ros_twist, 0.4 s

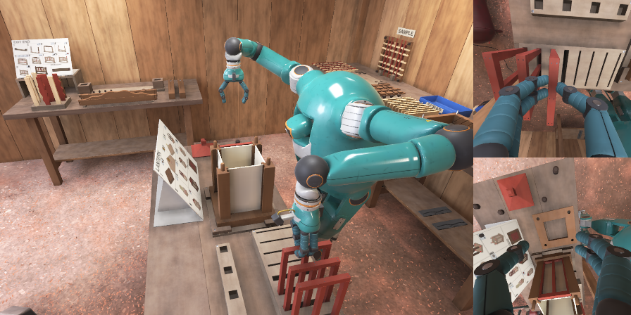R 357 -280 292, 0 1 -100, -99 15 0, 73, tips 0 -46 146, 12 45 146, -12 45 146. L 341 505 182, -1 0 -100, 1 -100 0, 7, tips 0 13 145, 12 -11 146, -12 -11 146. Base. Camera 599 964 766, -17 -83 -53, -98 20 -1

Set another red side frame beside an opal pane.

right_twist: {linear: {x: 0.000, y: 0.000, z: 0.000}, angular: {x: 0.00, y: 0.00, z: 0.00}}
right_gripper: {position: 0.074}
right_thumb: {thumb_x: 0.000, thumb_y: 0.000, thumb_z: 0.000}
right_index: {index_x: 0.000, index_y: 0.000, index_z: 0.000}
right_middle: {middle_x: 0.000, middle_y: 0.000, middle_z: 0.000}
left_twist: {linear: {x: 0.011, y: -0.050, z: 0.138}, angular: {x: -0.03, y: 0.01, z: 0.25}}
left_gripper: {position: 0.000}
left_thumb: {thumb_x: 0.000, thumb_y: 0.000, thumb_z: 0.000}
left_index: {index_x: 0.000, index_y: 0.000, index_z: 0.000}
left_middle: {middle_x: 0.000, middle_y: 0.000, middle_z: 0.000}
cmd_vel: {linear: {x: 0.000, y: 0.000}, angular: {z: 0.000}}
